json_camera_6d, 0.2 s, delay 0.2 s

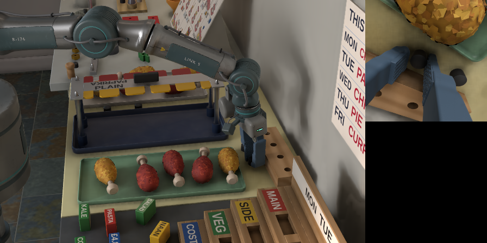R 187 95 1569, 13 82 55, -38 -47 80, 26. Camera 912, -2 -86 -52
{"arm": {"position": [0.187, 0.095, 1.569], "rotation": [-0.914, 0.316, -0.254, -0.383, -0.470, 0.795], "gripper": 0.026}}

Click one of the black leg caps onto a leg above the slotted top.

{"arm": {"position": [0.187, 0.089, 1.565], "rotation": [-0.914, 0.316, -0.254, -0.383, -0.470, 0.795], "gripper": 0.000}}
